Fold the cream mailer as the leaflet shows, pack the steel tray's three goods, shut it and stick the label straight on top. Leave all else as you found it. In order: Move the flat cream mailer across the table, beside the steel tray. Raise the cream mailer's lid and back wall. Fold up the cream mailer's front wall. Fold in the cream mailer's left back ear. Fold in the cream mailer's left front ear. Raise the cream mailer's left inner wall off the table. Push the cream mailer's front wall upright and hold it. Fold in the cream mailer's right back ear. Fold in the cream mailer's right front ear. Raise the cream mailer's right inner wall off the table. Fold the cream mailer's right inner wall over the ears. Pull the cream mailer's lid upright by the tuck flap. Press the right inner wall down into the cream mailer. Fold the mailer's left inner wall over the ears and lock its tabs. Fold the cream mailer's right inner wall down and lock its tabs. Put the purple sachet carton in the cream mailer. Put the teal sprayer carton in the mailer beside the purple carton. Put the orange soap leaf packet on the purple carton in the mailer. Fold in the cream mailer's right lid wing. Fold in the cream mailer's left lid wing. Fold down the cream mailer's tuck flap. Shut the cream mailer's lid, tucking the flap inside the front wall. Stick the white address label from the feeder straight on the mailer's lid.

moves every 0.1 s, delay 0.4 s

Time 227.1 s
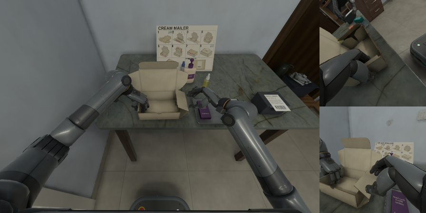C550 R539612358436573524494464593043t517518623i526576625m506579625r485578621e595614240 L472640362490599498401490493005t516458623i525437624m506436624r486436621e416598286 E500550

R458467512499502485500 Lr500503499
R456467512499501486500
R456467512499501485500 Lt501494498
R457470513499501485500
R460478518499501489500
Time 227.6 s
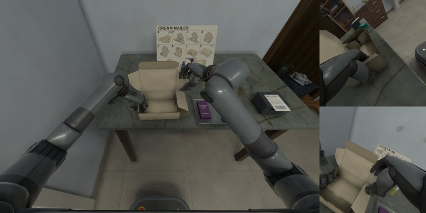C550 R525589364470592524485471594045t517516624i526577625m506578624r485578621e594606271 L472640362502600499400502493006t516458623i525437624m506435624r486436621e414600283 E500550

R464490523499500495500
R469501526500500498500
R475509527
R484517522
R493524514501499501500
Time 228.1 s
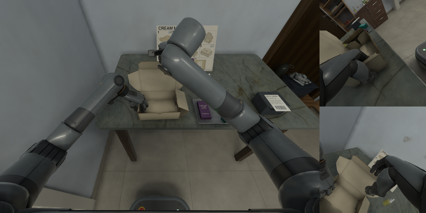C550 R501574373495597522480478596045t517516624i526577625m506578624r485578621e573586303 L472640362502600499400502493006t516458623i525437624m506435624r486436621e415600283 E500550

R498529509
R500529508
R500520505
hold
hold
